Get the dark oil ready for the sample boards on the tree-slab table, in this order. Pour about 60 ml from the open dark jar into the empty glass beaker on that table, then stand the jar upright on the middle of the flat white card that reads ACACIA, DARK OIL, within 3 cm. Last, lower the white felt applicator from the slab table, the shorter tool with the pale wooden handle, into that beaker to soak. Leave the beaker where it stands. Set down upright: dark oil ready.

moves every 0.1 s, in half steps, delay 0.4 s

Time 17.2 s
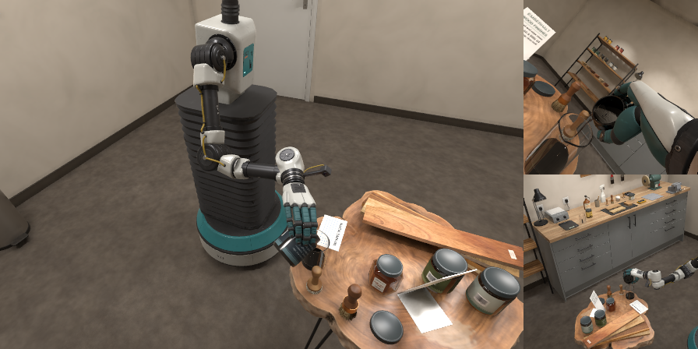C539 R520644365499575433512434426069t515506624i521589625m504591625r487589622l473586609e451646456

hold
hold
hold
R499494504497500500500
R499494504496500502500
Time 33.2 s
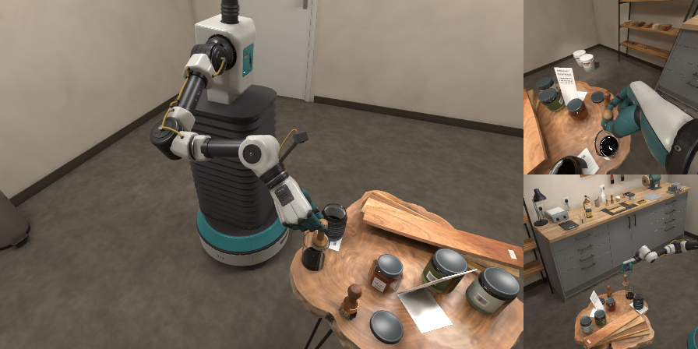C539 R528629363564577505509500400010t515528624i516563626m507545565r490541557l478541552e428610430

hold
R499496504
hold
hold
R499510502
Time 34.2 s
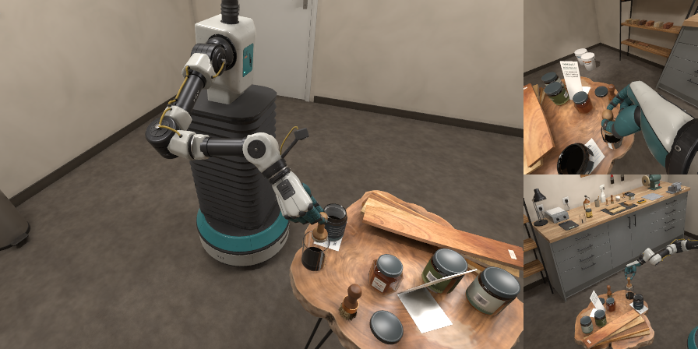C539 R529632371564577506509500400010t515528624i516563626m507545565r490541557l478541552e424610431

R499556502t502508498i500492498r500501500
R499550502
R499542502
R500534503
R500526503
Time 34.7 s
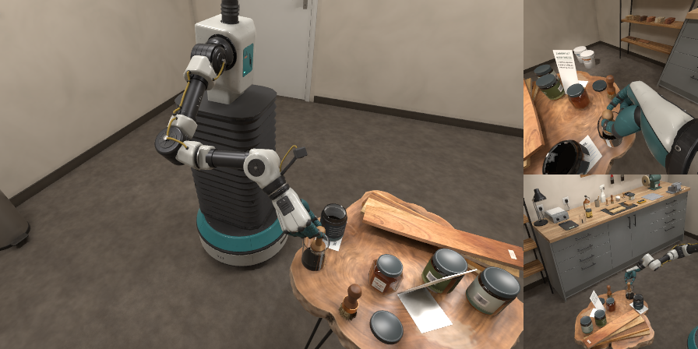C539 R529645370564577506509500400010t515528624i516563626m507545565r490541557l478541552e427620435

R500518503
R499510502
R497504503
hold
Rt500507499i501493498
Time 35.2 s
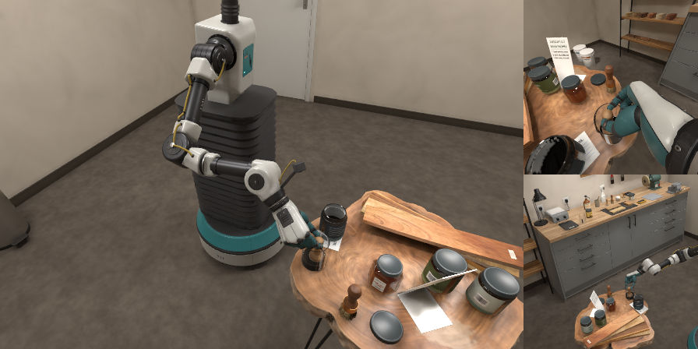C539 R529655370564577506509500400010t516529624i515563626m507545565r490542557l478541552e430627440

Rt500505499i501495499m500500501r499500501l501500501
Rm500499502r500500502l501499502
R500496503t500506499r500499502
Rm500500502
Rt500505499i500496499m500500501
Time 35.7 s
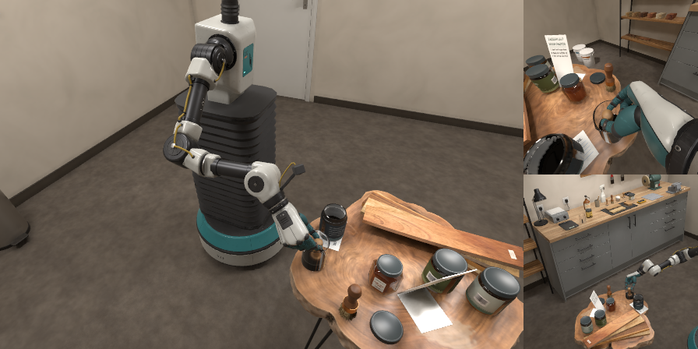C539 R529657370564577506509500400011t516528625i515563626m507545565r490542558l478541552e430628440

Rt500501500i500498500m500500499
R499494502t500499500i500501500m500500499r500501499
R499492502t500497500i500503500
R499488502t500496500i500505500
R500482503i500504500
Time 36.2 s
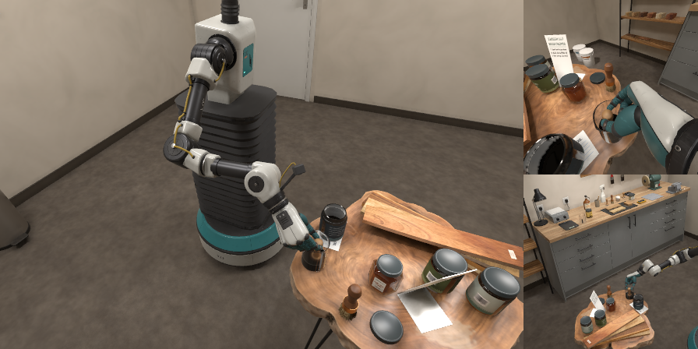C539 R529657370564577506509500400011t516528625i515563626m507544567r490541560l479540554e430629440

R500476503t501499500i500503500
R500462503i500502500
R496450505t500501500i500502500m500500502r500500502l500500502
R493436512500502497500i499501500m500500505r500500503
R488428518499504494500t499501500i500500499m500500506r499500503
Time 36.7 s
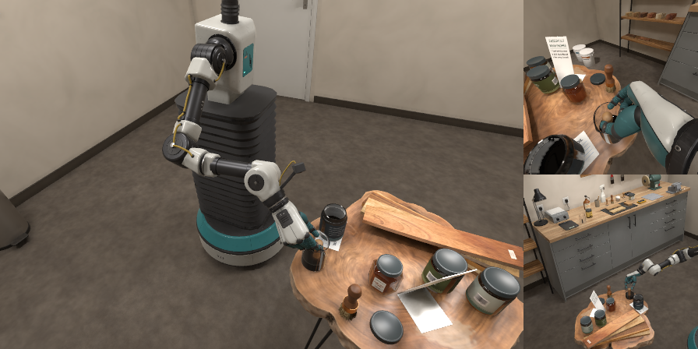C539 R529655370564577506509500400017t516524625i515568626m507544566r490542559l479540554e430628440

R482430524499506492500m500500502l500500502
R485450524499504492500i500499500m500500502r500500502
R493474521m499500502r500500502l500500502
R503492513503500497500
Rm500500502r500499501
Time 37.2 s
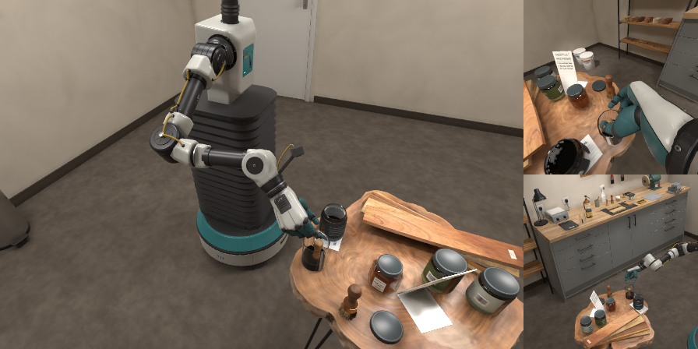C539 R527642372566575504507499400017t516525625i515569625m507544571r490542562l479540556e424617435

Rr500499501l500499501
hold
Rr500499501
Rl501500501
hold
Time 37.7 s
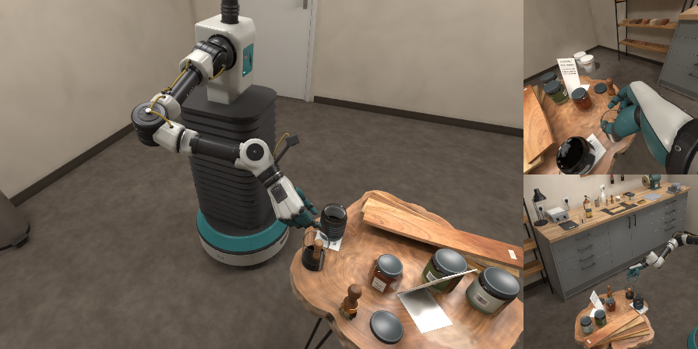C539 R527638374569573503506500400016t515525625i515569626m506543573r490542564l478540558e417597429

Rr500500501
hold
hold
R503484500500502497500t500494500i500506500e501470493
R507468498499506494500t500482500i500517500e503462490
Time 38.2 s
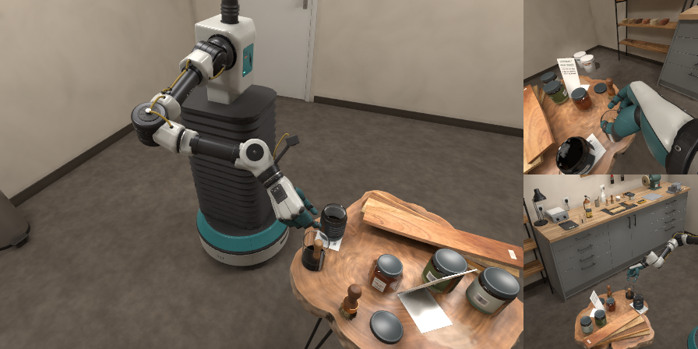C539 R526638374569573504506500400016t515525625i515569626m507543574r490540566l479539560e417597429

R511450496499510494500t500471500i500528500e507486495
R515440497499512492500t500469498i500530498e509534505
R515442497499510492500t500480498e514558509
R513452497501508493500t500491498e518554510
R508466499501506496500e516536506
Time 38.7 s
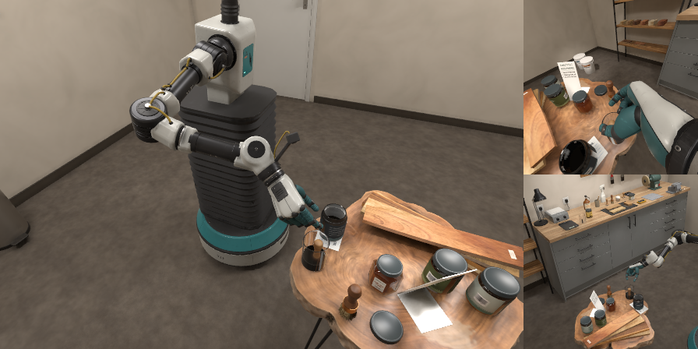C539 R527634374570571502503499400033t515514625i515581626m507543574r490540566l479539560e417593428

R504478501500504497500e510522503
R503488503e506512502
hold
R500496503
hold
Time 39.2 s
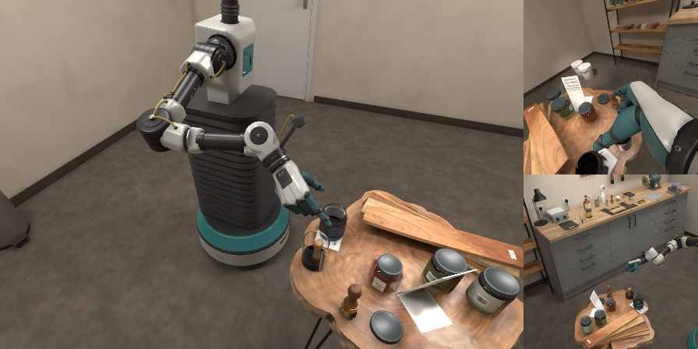C539 R530624372574568497496500400072t515488623i515606624m507543574r490540566l479539560e421602429

hold
hold
hold
R500496503
hold
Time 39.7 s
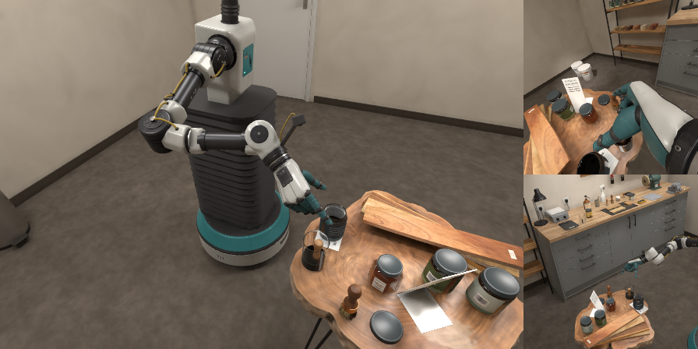C539 R531623372574567497496500400072t515488623i515606624m507543574r490540566l479539560e421603429

hold
hold
hold
hold
hold
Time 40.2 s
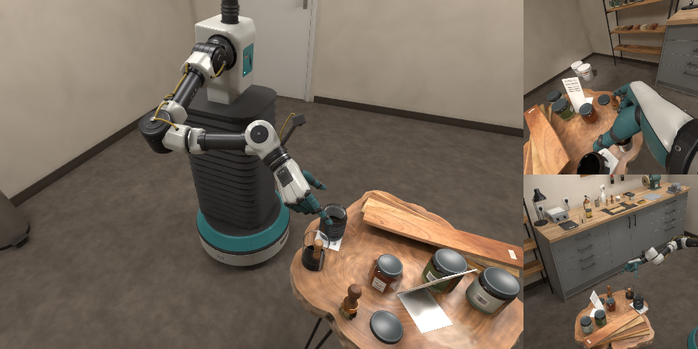C539 R531623372574567496496500400072t515488623i515606624m507543574r490540566l479539560e421604429

hold
hold
hold
hold
hold
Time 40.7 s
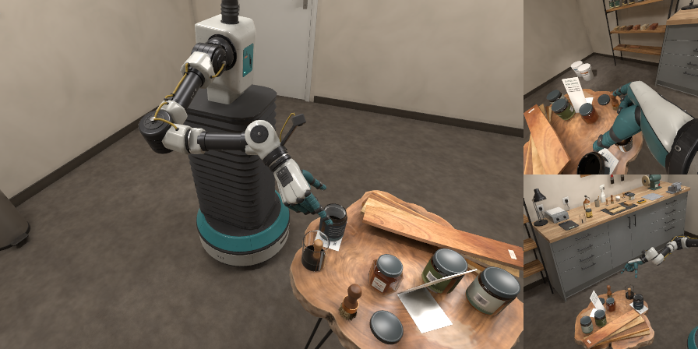C539 R531623372574567496496500400072t515488623i515606624m507543574r490540566l479539560e421604429

hold
hold
hold
hold
hold
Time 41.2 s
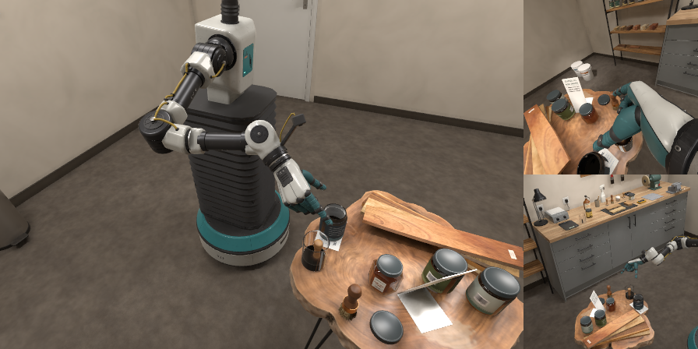C539 R531623372574567496496500400072t515488623i515606624m507543574r490540566l479539560e421604429

hold
hold
hold
hold
hold
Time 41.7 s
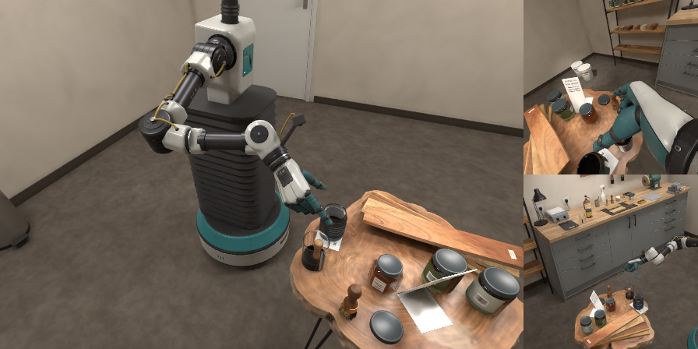C539 R531623372574567496496500400072t515488623i515606624m507543574r490540566l479539560e421604429

done
